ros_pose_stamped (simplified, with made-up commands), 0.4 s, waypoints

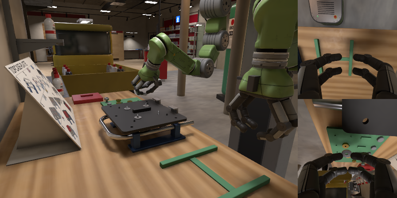R 450 -246 91, 6 -54 -84, 99 11 0, 16, tips 18 -17 131, 18 15 131, -18 9 129, -18 -8 129. L 433 310 112, 0 0 -100, -1 100 0, 24, tips 18 20 131, 18 -20 131, -18 -20 131, -18 20 130. Base. Camera 818 536 302, -44 -85 -28, -89 46 0
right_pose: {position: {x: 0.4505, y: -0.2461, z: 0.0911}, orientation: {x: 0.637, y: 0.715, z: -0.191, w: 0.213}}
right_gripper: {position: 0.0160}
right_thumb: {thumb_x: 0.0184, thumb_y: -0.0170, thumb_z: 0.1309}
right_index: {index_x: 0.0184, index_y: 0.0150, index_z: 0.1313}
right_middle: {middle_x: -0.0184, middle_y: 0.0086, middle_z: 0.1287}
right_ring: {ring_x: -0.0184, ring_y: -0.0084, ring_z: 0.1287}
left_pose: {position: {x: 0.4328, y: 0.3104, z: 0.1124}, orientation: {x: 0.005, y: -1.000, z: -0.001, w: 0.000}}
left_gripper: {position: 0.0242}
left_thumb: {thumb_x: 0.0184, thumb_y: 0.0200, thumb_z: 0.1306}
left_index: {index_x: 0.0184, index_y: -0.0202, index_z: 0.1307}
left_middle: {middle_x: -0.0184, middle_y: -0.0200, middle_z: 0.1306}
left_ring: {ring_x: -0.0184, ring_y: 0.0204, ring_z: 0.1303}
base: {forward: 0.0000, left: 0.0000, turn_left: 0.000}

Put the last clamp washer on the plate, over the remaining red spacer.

right_pose: {position: {x: 0.4804, y: -0.1457, z: 0.1098}, orientation: {x: 0.499, y: 0.830, z: -0.132, w: 0.210}}
right_gripper: {position: 0.0011}
right_thumb: {thumb_x: 0.0184, thumb_y: -0.0142, thumb_z: 0.1299}
right_index: {index_x: 0.0184, index_y: 0.0115, index_z: 0.1298}
right_middle: {middle_x: -0.0184, middle_y: 0.0117, middle_z: 0.1301}
right_ring: {ring_x: -0.0184, ring_y: -0.0111, ring_z: 0.1299}
left_pose: {position: {x: 0.4325, y: 0.3106, z: 0.1127}, orientation: {x: 0.005, y: -1.000, z: -0.001, w: 0.000}}
left_gripper: {position: 0.0243}
left_thumb: {thumb_x: 0.0184, thumb_y: 0.0208, thumb_z: 0.1301}
left_index: {index_x: 0.0184, index_y: -0.0204, index_z: 0.1309}
left_middle: {middle_x: -0.0184, middle_y: -0.0207, middle_z: 0.1305}
left_ring: {ring_x: -0.0184, ring_y: 0.0210, ring_z: 0.1304}
base: {forward: -0.0001, left: -0.0001, turn_left: 0.000}
